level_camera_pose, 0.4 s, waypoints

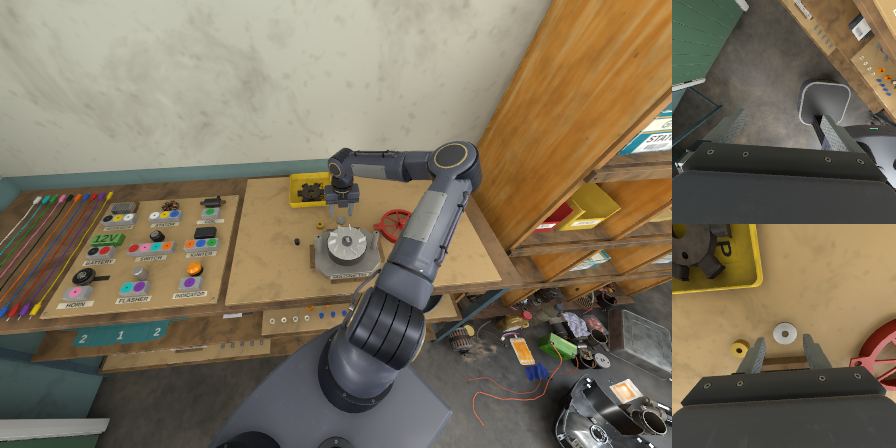R 19 680 580, 0 100 0, 100 0 10, 54. L -564 412 -114, 0 100 0, 73 0 68, 110. Base. Head -43 52. Camera 739, 0 79 61, 100 0 0
R505670395500600500600500510054 L359603222500600500573500568110 B500500500 E500500

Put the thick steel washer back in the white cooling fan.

R505678395499600500600501510054
